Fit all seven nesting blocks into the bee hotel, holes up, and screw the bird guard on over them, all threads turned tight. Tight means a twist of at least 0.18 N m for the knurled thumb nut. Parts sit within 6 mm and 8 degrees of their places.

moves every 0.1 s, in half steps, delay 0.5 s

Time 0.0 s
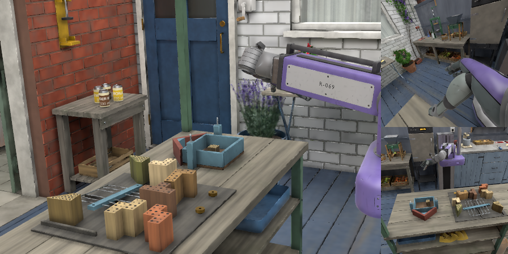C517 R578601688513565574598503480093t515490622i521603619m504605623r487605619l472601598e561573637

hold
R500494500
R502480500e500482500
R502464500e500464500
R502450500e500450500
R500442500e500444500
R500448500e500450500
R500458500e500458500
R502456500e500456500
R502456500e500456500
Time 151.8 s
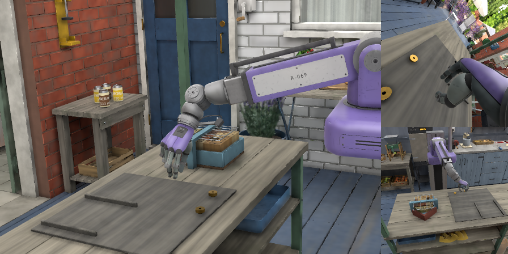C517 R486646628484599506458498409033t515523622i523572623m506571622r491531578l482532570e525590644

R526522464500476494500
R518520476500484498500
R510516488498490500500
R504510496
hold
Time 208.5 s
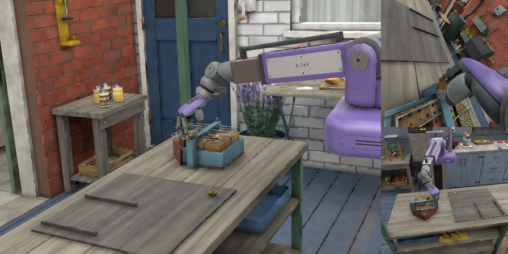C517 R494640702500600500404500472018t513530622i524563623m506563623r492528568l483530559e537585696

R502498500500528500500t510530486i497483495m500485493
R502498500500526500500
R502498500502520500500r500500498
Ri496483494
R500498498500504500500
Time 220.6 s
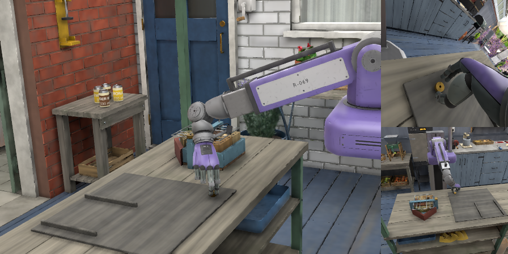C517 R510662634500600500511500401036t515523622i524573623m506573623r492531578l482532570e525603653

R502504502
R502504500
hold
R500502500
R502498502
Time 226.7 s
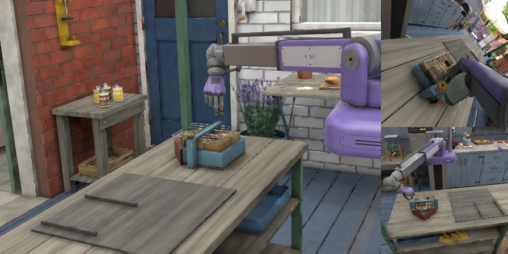C517 R520634751498600501489501401018t515529622i524562623m507562622r492529564l483531556e534580757

R500496498
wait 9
R500502500498500498500
R500504500498500496500
R500506500498500496500
R500504500500500496500
R500506500
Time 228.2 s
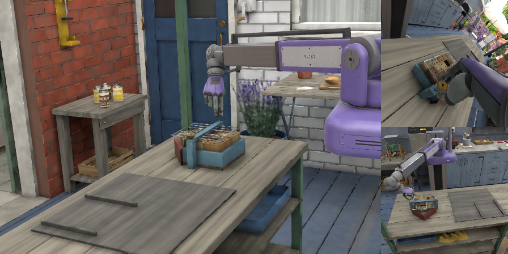C517 R520634751498600501489501401018t515529622i524562623m507562622r492529564l483531556e533580757

R500508500
R502508498t503514496m499493498
R502508498
R502506498
R502506500
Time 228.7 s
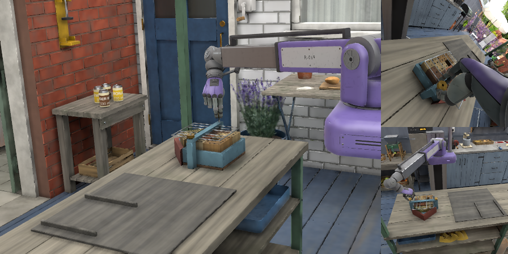C517 R520635751502600500489501401018t515529622i524562623m507562622r492529564l483531556e532582758

R502504500
R500504498
R500502498
R502502498
R502502498t501515495
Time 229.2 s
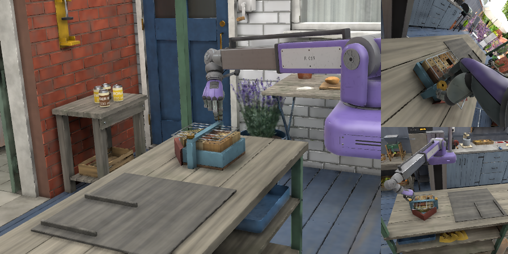C517 R520638751502600500489501401018t517529622i524563623m506562623r492529564l483531556e532584758

R502502498
hold
R502498498
hold
hold
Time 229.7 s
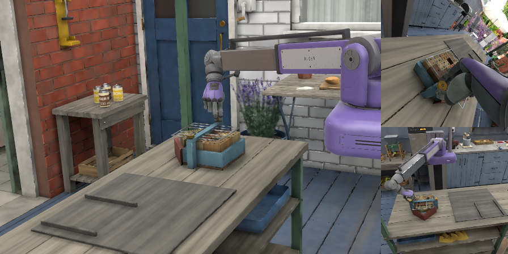C517 R520639751501600500489501401018t517529622i524562623m506562623r492529564l483531556e532585758

Rt500515496i499495499m500495498
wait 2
R500498498500514500500
R500498498500530500500
R502498498500554500500
R500498500500574502500
R502498500500596502500
R500500500500612502500
R502498498500622500500
R500498498500620500500
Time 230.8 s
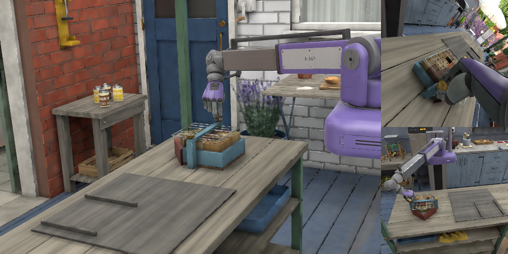C517 R520639751502600500475501403018t515529622i524562623m506562623r492529564l483531556e536585757

R502500498502620502500
R502500498502622502500t504515495m500493497
R502500498502622500500
R502500498502620500500
R502498498504616500500
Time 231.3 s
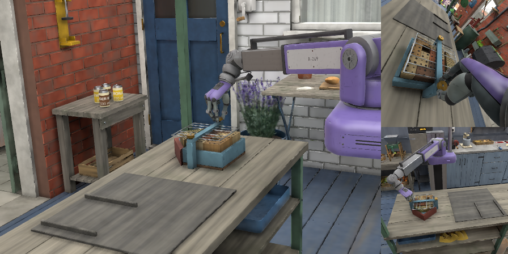C517 R520639751502600498409501458018t514529622i524562623m506562623r492529564l483531556e555585743

R500498498504612500500
R500498498502608498500
R500500498502608498500
R500500498502612498500
R500498498502616498500t504513496i499493499
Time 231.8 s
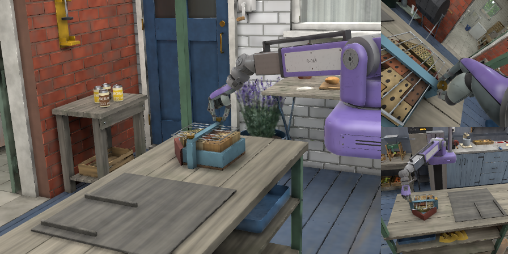C517 R520639751500600497418501557018t514530622i524563623m506563623r492529564l483531556e557584717

R500498498502620498500
R500498500500620496500
R500498500500622496500
R500500498500622496500
R500500498500622498500
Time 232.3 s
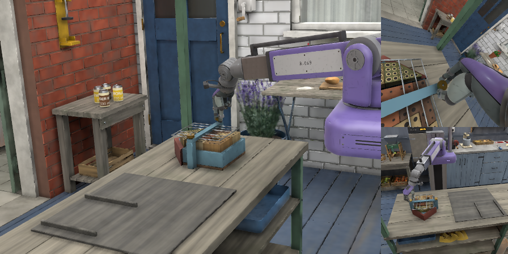C517 R520639751498600499499501600018t515531622i524563623m506563623r492529564l483531556e539584706

R500498498498622498500
R500498500496608498500
R500498500496592498500
R500498500498562498500
R500498500498530498500
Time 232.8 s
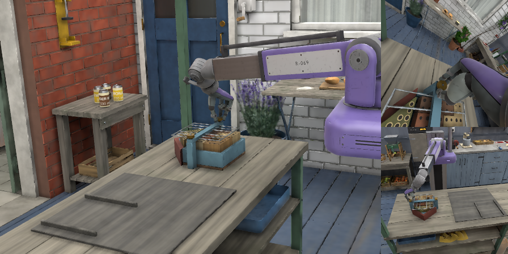C517 R520639751498600502585501552018t516530622i524563623m506563623r492529564l483531556e516585717

hold
hold
hold
hold
hold
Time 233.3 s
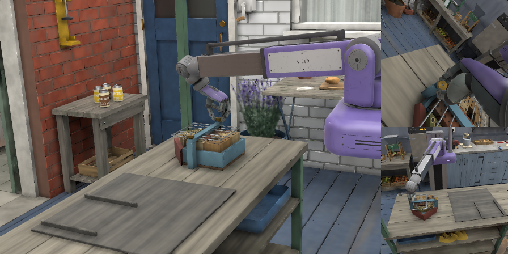C517 R520639751500600502598500479018t516530622i524563623m506562623r492529564l483531556e509585734

R502500500
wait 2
Rt501509497i499495499m499495498
R500498500500498500500t500503500i500499500m500499500r500500499
R500496500500494500500t500499500i500501500m500501500r500500501
R500492500500488502500r499500500
R502494500500470502500t500499500i500501500m500501500r500500499
R502494500500446500500r500500499
R502498498500420500500t500497500i500503500m500503500
R502498498500398500500t500493499i499507499m500507499r500500503l500500502
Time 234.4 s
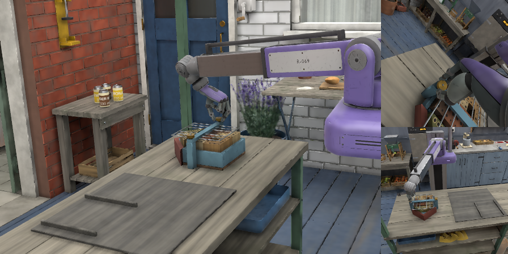C517 R520639751500600501598500479019t516529622i524564623m506563623r492529564l483531556e509585734

R502498498502388500500t500495499r499501506l500500508
R502496500502384500500t499498500i500504500l500500506
R502496500502384500500i500501500m500501500r499502509l500501509
R502498500502384500500l500501505
R502498498502386502500l500501504
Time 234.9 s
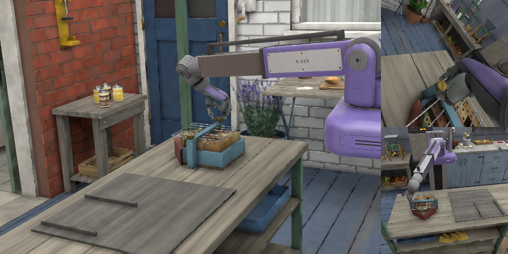C517 R520638751499600500597501523025t516526622i524567623m506567623r492528564l483531557e513584721

R502498498500384502500r500501502l500501502
R502498498500388502500l500501502
R502498500502388502500l500501502
R502498500502390502500l500500502
R502496502500390502500
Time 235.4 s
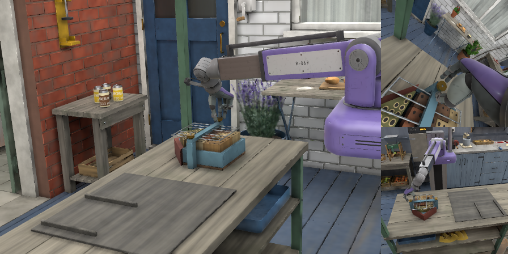C517 R520638752500600500544500590034t515523622i524572623m506572622r491530575l482531566e528584708

R500496502500388502500
R500496502500386504500l500500501
R500498500498384504500
R500498500498384504500
R500498500498384502500
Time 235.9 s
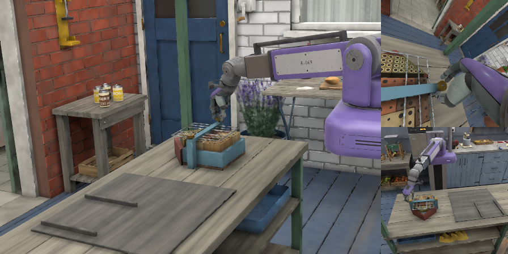C517 R520638751502600500443501582034t515523622i524572623m506572622r491531578l482532569e554584712

R500498498496384502500
R500498498496384500500
R500496500496386500500
R502496500498386500500
R500496500498384500500
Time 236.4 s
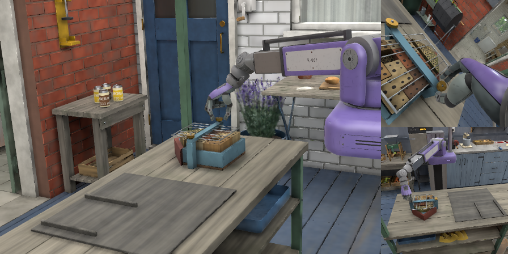C517 R520638751500600502400500499034t515523622i524572623m506572622r491531578l482532570e558584735

R500500500498396498500
R500504500498414498500
R500504498498444498500
R502500498498472498500
R502498498
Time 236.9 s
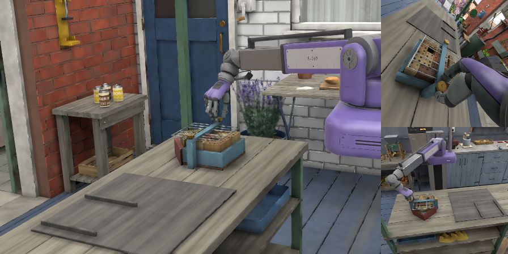C517 R520638751499600501446501416034t515523622i524572623m506572622r491531578l482532570e542584755

hold
hold
Rt500503500i500498500m500498500
Rt500506500i500496500m500496500
hold
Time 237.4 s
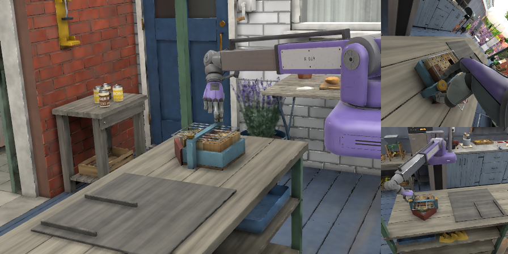C517 R520639751499600500496500400034t515523622i524572623m506572622r491531578l482532570e531585758

Rt500505500i500496500m500496500
Rt500500499i500496500m500496500
Ri500496500m500496500
Rt500499500i500496500m500496501
Ri500495499m500496500
Ri500499500m501500500
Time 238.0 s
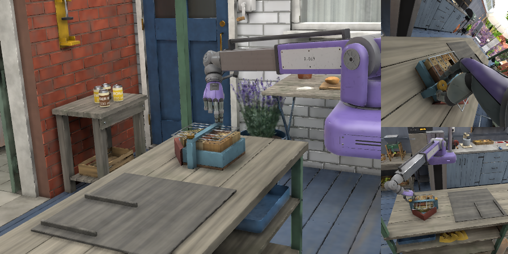C517 R520639751500600500496500400026t515528622i524568623m506568622r491531578l482532570e531585758

Rt501506499i499498500m500498499
Rt501511497i499495499m500496498r500499496l501500497
Rt501514495i499493498m499493497l502499496
R502498498500504500500t501512496r500499496
R502498498500518500500t501513496i499492498m500492497r500499496l502499496
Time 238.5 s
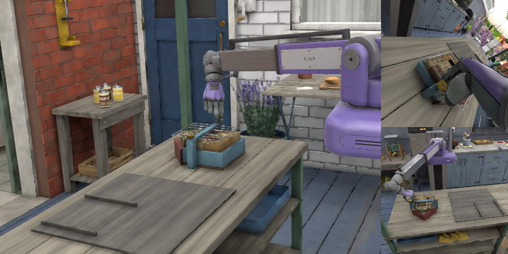C517 R520639751500600500496500400022t515526622i524563623m506563623r491531578l482532570e531585758

R502498498500536500500m500493498r500499496l501499496
R502498500500560500500r500499496l501499496
R502498500500582500500r500499496l501500496
R502498500500604502500t503513496r500499496
R502498498502616502500r500499496l500500498
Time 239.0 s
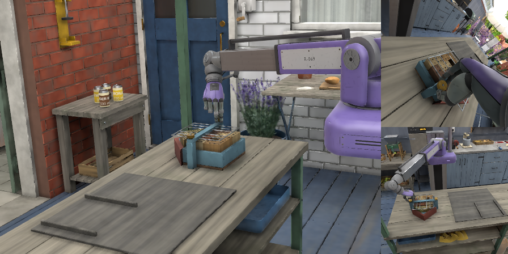C517 R520639751500600500491500400019t515529622i524563623m506562622r492530574l483531565e532586758

R502498498502624502500r500499496l500500498
R502498498500624500500
R502498498500624500500r500500497l500501499
R502498498502624500500
R502498498504624500500
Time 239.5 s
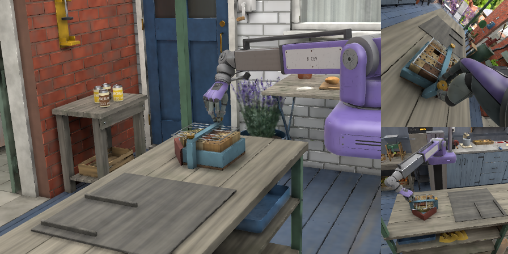C517 R520639751500600500435500424018t514529621i524562623m506562623r492529569l484530559e544586755

R502498496504622500500t504513496r500501497
R502498496504614500500
R502498496502610500500
R500498496502608500500
R500498498502606498500t503511497i498491498m500491497
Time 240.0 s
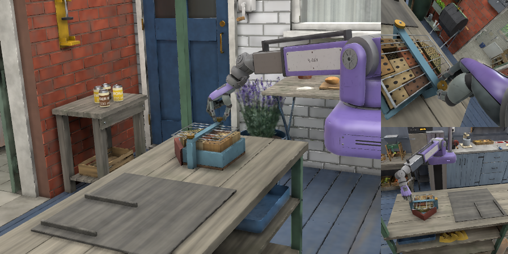C517 R520639752501600499405501530018t514529621i524562623m506563623r492528565l483531557e559585726

R500498498502610498500
R500498498502618498500
R500498498502624498500
R500498498502624496500
R500498498500624496500
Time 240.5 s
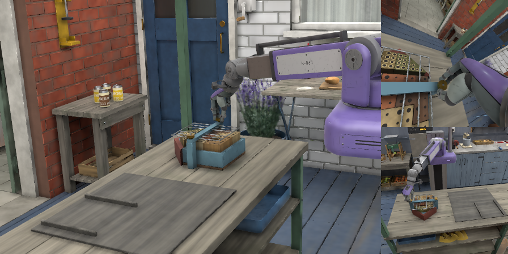C517 R520639751499600499469501595018t514530621i524563623m506563623r492529564l483531556e548584707

R500498498498624496500
R500500498498624498500
R498498498498624498500
R498498498498610498500
R498498500498592498500
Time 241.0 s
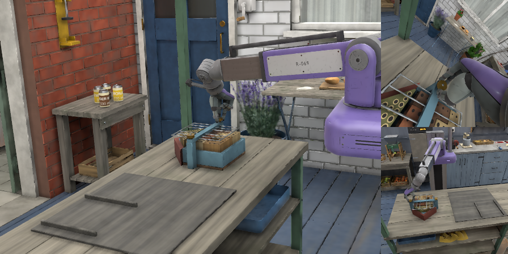C517 R520639751499600500565500576018t515530622i524563623m506563623r492529564l483531556e523585710

R500498500498560498500
hold
R500498498498506500500
hold
hold
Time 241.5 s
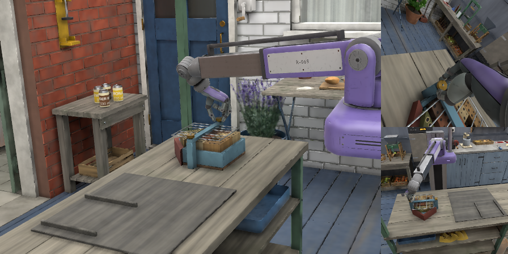C517 R520639751500600501599500490018t515529622i524563623m506562623r492529564l483531556e509586732

Rt501508498i499494499m500495498r500500499
R500498498500498500500t500502500i500499500m500499500r500500499
R500494500500494500500t500499500i500501500m500501500r499500500l499500500
R500492500500486500500r499500500l499500500
R500492500500468500500t500499500i500501500m500500499r500500499l501500500
R502494498500446500500t500499500m500500499r501500500l501500500
